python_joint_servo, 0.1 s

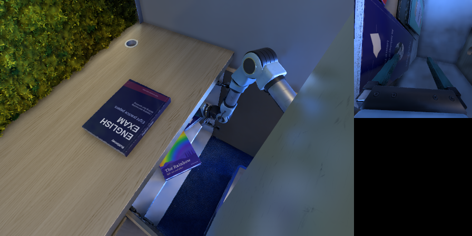R joints 34 71 11 108 150 66 -98, 795 -300 77, 95 4 -30, 30 1 95, 79. Torso joints 423. Camera 415 301 1028, 33 -45 -83, -85 -53 -5
arm.servo_j([0.590, 1.240, 0.191, 1.886, 2.622, 1.157, -1.719])
arm.gripper.move(0.079)
torso.move(0.423)

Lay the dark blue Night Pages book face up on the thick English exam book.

arm.servo_j([0.599, 1.245, 0.185, 1.913, 2.613, 1.184, -1.728])
arm.gripper.move(0.080)
